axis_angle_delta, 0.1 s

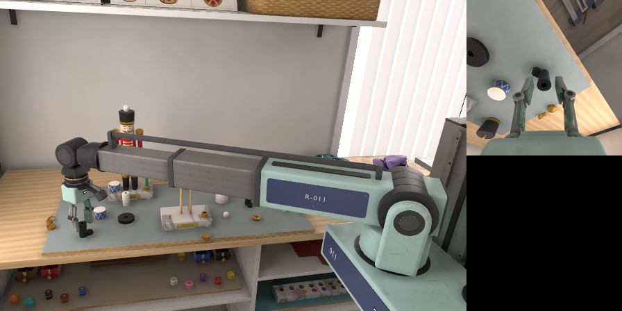R 774 -437 60, 0 0 -100, 62 79 0, 40. Base. Camera 585 594 705, -23 -89 -38, -97 23 6

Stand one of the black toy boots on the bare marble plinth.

gripper: 0.0
